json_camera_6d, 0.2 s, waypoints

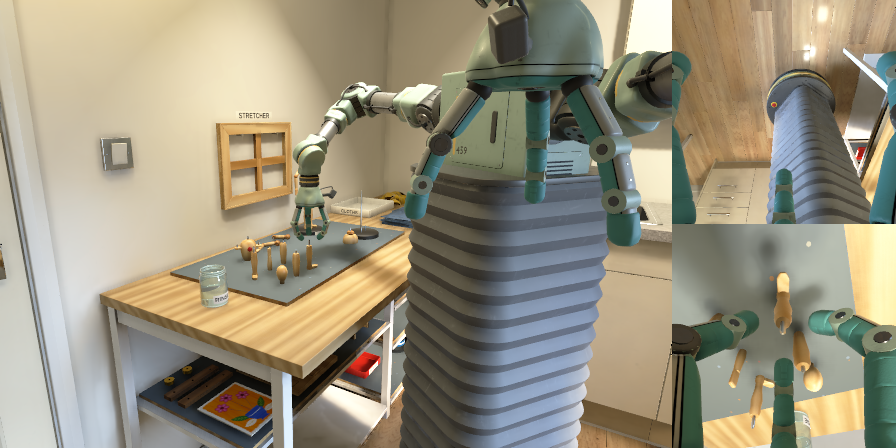R -80 31 1322, 0 97 24, 17 24 -96, 46, tips 0 -31 147, 26 15 147, -27 16 147. L 148 -16 350, 0 97 24, -100 -1 4, 142, tips 0 82 147, 71 -41 147, -71 -41 147. Base. Camera 475, 0 -97 -24
{"right": {"position": [-0.080, 0.031, 1.322], "rotation": [0.986, -0.038, 0.161, 0.166, 0.241, -0.956], "gripper": 0.046, "thumb": [0.000, -0.031, 0.147], "index": [0.026, 0.015, 0.147], "middle": [-0.027, 0.016, 0.147]}, "left": {"position": [0.148, -0.016, 0.350], "rotation": [-0.045, 0.239, -0.970, -0.999, -0.009, 0.044], "gripper": 0.142, "thumb": [0.000, 0.082, 0.147], "index": [0.071, -0.041, 0.147], "middle": [-0.071, -0.041, 0.147]}, "base": [0.000, 0.000, 0.000]}

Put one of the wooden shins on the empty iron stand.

{"right": {"position": [-0.081, 0.036, 1.324], "rotation": [0.986, -0.038, 0.162, 0.166, 0.241, -0.956], "gripper": 0.039, "thumb": [0.000, -0.026, 0.147], "index": [0.022, 0.012, 0.147], "middle": [-0.022, 0.013, 0.147]}, "left": {"position": [0.148, -0.016, 0.350], "rotation": [-0.045, 0.239, -0.970, -0.999, -0.009, 0.044], "gripper": 0.142, "thumb": [0.000, 0.082, 0.147], "index": [0.071, -0.041, 0.147], "middle": [-0.071, -0.041, 0.147]}, "base": [0.000, 0.000, 0.000]}
